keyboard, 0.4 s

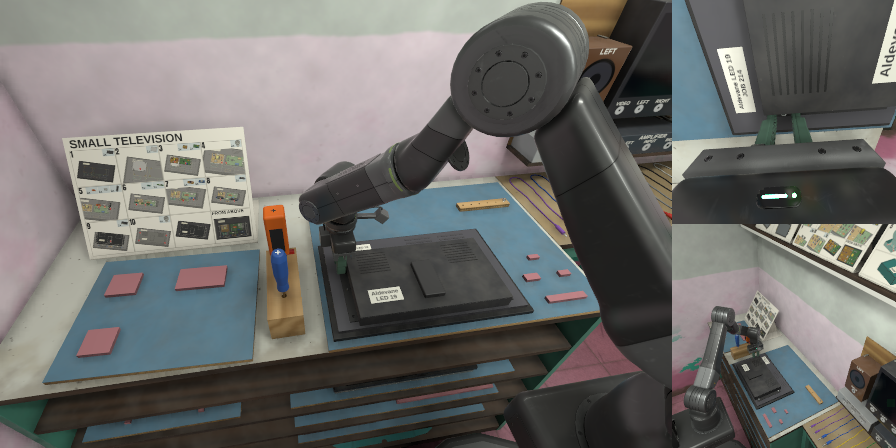R 12 590 531, 0 100 0, 17 0 -99, 21. Base. Camera 637, 0 66 75, 100 0 0

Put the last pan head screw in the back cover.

> r18
